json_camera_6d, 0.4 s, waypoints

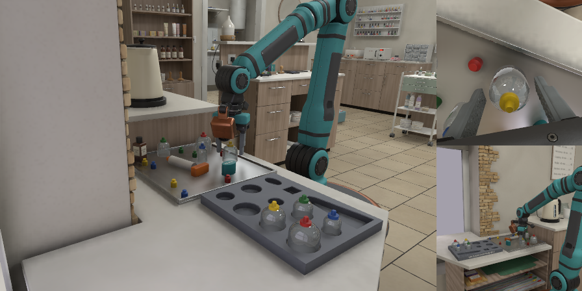R 39 14 1067, -2 95 30, 95 11 -30, 65. Camera 1096, 2 -95 -30
{"arm": {"position": [0.039, 0.014, 1.067], "rotation": [0.320, -0.277, 0.906, 0.947, 0.114, -0.300], "gripper": 0.065}}

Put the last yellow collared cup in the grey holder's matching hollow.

{"arm": {"position": [0.039, 0.018, 1.069], "rotation": [0.320, -0.277, 0.906, 0.947, 0.115, -0.299], "gripper": 0.025}}
